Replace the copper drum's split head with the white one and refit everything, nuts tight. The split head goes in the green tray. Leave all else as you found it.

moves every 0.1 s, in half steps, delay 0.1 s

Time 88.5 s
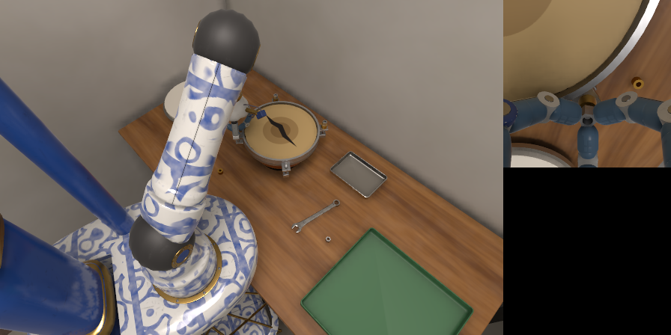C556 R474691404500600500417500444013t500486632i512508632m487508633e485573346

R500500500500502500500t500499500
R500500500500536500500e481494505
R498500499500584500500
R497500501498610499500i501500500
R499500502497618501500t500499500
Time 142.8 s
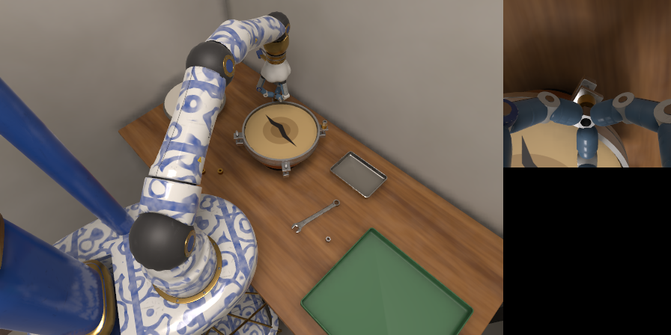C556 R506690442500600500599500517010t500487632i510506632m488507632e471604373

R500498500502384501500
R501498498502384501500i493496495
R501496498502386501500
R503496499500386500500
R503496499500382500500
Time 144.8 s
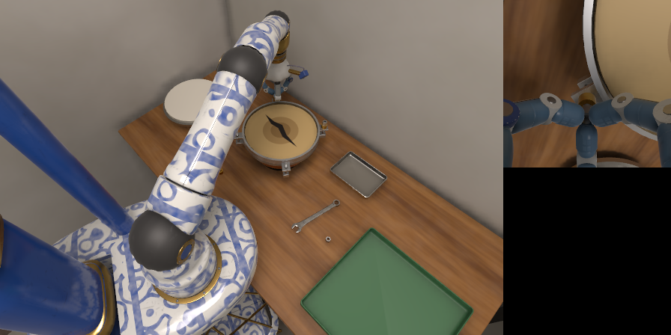C556 R505689442500600500418500443008t500488631i510505631m488506632e487603367

R500494500t500503499i494497496m506496496
R497484501500502500500
R485472502500512500500t500502499i495498497m505497497
R465468505500524500500e473476502
R436484510500538500500
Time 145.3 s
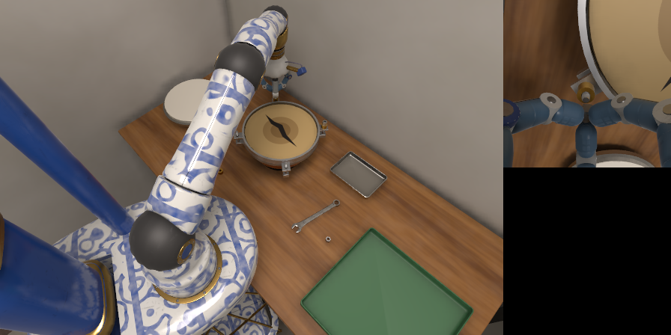C556 R503685442500600500414500449008t500488632i510505631m489506632e486601366

R413506513500552500500t500503498m506497496
R407530515498558499500i494498496
R410550514497560501500
R421568511499560502500
R438582507500560500500
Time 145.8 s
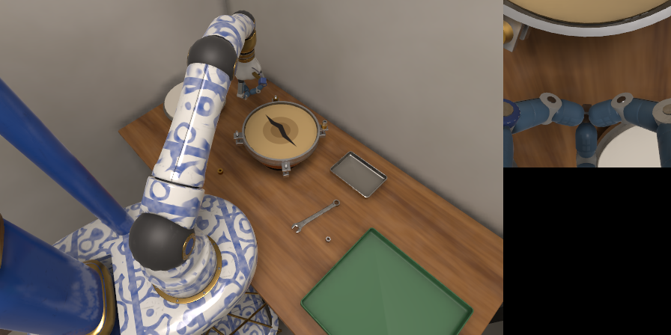C556 R480692446500600500400500498008t500488632i510505631m489506632e473600371

R455590506500560500500
R469594505500558500500
R483588501500550500500
R491572499501538498500
R497554498503522499500
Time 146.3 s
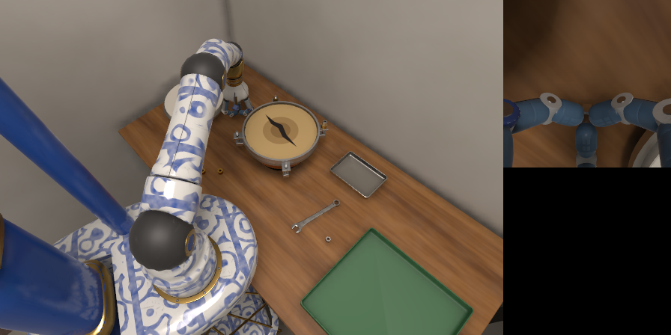C556 R470718448500600499414501551008t500488632i510505631m489506632e464615378

R500536500t500502498i496498497m505498496
R500516500500502500500t500501499i499499499m502499499
R500504500500500500500t500499500i501500500m499500500
Rt500498501i501501500m498500500
Rt500497501i502501500m498501500
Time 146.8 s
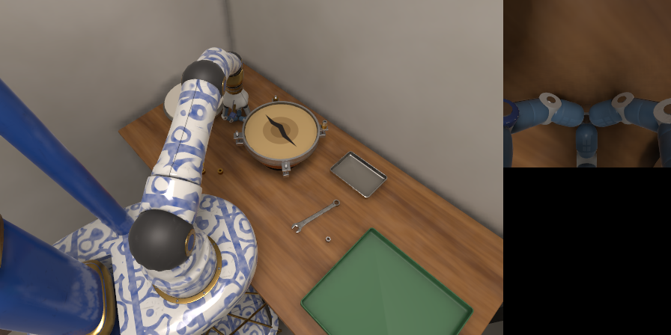C556 R470722448500600500416500554009t500487632i510505631m488506631e464618379

Rt500497501i503502501m497502501
Rt500495501i505503501m495503501
Rt500496500m496503501
Ri503502501m498502501
Rm500501500
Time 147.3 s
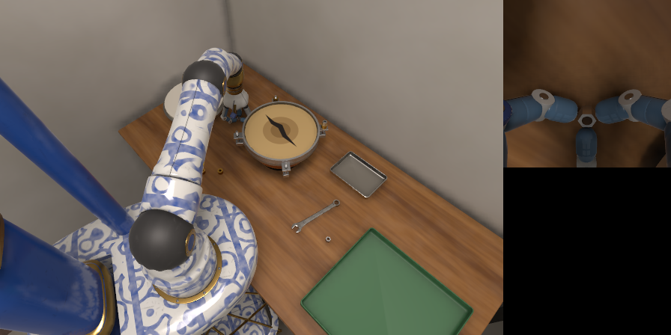C556 R470722448500600500416500554021t500482632i516509632m483510633e464619379

hold
Ri501501500
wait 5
R503500499
hold
hold
hold
R500472500500512500500t500499500m499500500
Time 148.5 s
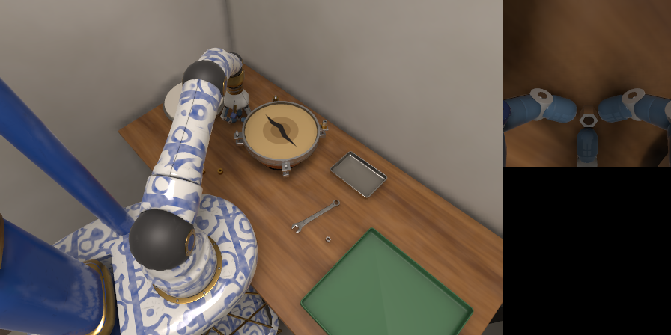C556 R471722448500600500416500554022t500481632i517510632m484510632e465619379

R500442500500526500500
R505420499500552500500i501500500
R513410498498578499500
R523408497498590499500
R534412494497590501500e490456485
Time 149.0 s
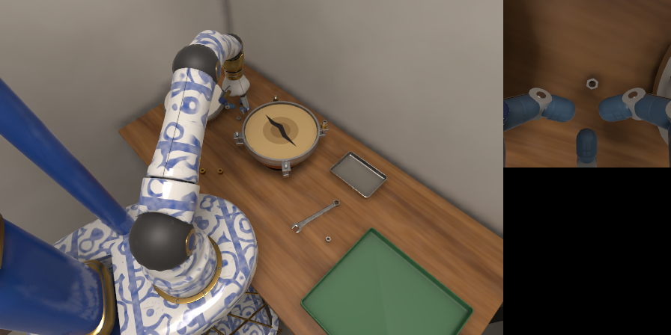C556 R473702447501600501457499590023t500480632i517510633m483510632e463604375

R549418492497592501500
R561426492498592499500
R573440490498590499500
R582454488498590499500
R585472486498590499500
